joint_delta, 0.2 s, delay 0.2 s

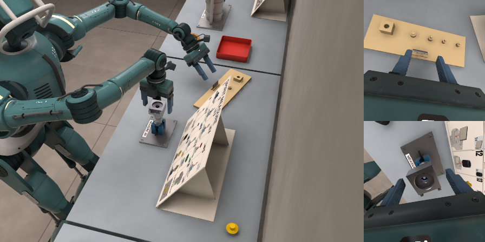R joints 103 -5 -97 65 -75 88 -10, 472 95 137, 0 1 -100, 98 -18 0, 90. L joints 89 70 -99 84 -82 38 -11, 602 409 80, 64 -24 -73, -36 -93 -1, 54. Torso joints 359. Base. Camera 818 -903 1092, -18 69 -70, 97 25 1

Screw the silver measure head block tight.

R498500504500497503446500 B500500500
